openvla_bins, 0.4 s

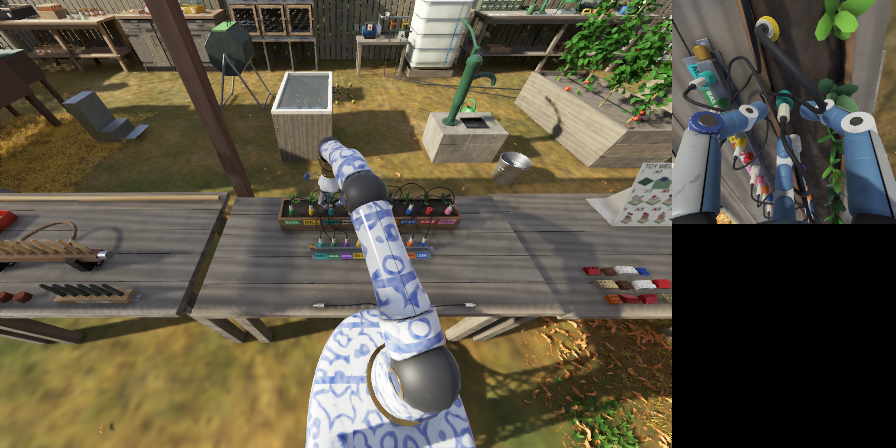R -22 -90 925, 0 62 78, 66 -59 47, 39, tips 0 -27 147, 24 14 147, -24 14 146. Base. Head 0 51. Camera 825, 0 -63 -78

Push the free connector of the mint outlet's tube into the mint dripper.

126 130 128 128 128 128 42 128 133 128 124 126 128 132 126 128 128 128 128 128 128
